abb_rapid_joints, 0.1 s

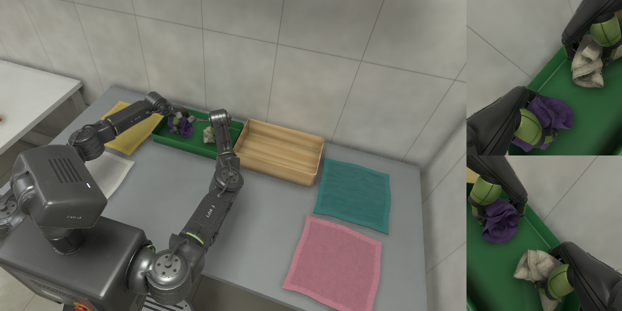R joints 83 9 -76 38 68 -55 13, 723 -82 29, 1 1 -100, 96 29 1, 28, tips 15 25 125, 21 68 125, 4 69 125, -12 63 122, -28 65 109. L joints 85 6 -80 32 -106 54 -172, 727 81 27, 0 0 -100, -95 32 0, 43, tips 20 -17 124, 21 -76 126, 4 -76 126, -13 -76 121, -28 -78 110. Torso joints 295. Base. Camera -175 -421 972, 64 19 -74, 31 -95 3
T_ROB_R: MoveAbsJ [83.0,8.8,-76.2,37.7,68.3,-55.1,13.0], vmax, fine, tool0;
T_ROB_R: g_MoveTo 28.0;
T_ROB_R: Set_thumb [15.2,25.4,124.6];
T_ROB_R: Set_index [21.1,67.7,125.3];
T_ROB_R: Set_middle [3.9,69.0,124.8];
T_ROB_R: Set_ring [-12.4,63.5,122.0];
T_ROB_R: Set_little [-27.8,65.0,109.4];
T_ROB_L: MoveAbsJ [84.6,6.1,-79.7,31.6,-106.0,53.8,-171.9], vmax, fine, tool0;
T_ROB_L: g_MoveTo 43.2;
T_ROB_L: Set_thumb [19.9,-17.4,124.5];
T_ROB_L: Set_index [21.0,-75.7,125.6];
T_ROB_L: Set_middle [3.7,-75.6,125.7];
T_ROB_L: Set_ring [-12.8,-75.7,121.4];
T_ROB_L: Set_little [-27.9,-78.0,109.5];
Set_torso [295.1];
Set_base [0.0,0.0,0.0];

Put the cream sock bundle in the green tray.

T_ROB_R: MoveAbsJ [82.8,8.8,-76.2,37.7,68.2,-55.0,13.0], vmax, fine, tool0;
T_ROB_R: g_MoveTo 25.6;
T_ROB_R: Set_thumb [14.4,26.7,124.3];
T_ROB_R: Set_index [21.1,66.8,125.2];
T_ROB_R: Set_middle [3.9,68.8,124.8];
T_ROB_R: Set_ring [-12.3,63.9,121.7];
T_ROB_R: Set_little [-27.7,65.4,109.4];
T_ROB_L: MoveAbsJ [84.4,6.0,-79.7,31.3,-106.0,53.6,-172.0], vmax, fine, tool0;
T_ROB_L: g_MoveTo 42.4;
T_ROB_L: Set_thumb [19.9,-17.6,124.2];
T_ROB_L: Set_index [21.0,-75.8,125.7];
T_ROB_L: Set_middle [3.7,-75.0,126.0];
T_ROB_L: Set_ring [-12.8,-75.6,121.4];
T_ROB_L: Set_little [-27.8,-77.9,109.5];
Set_base [0.0,-0.1,0.0];
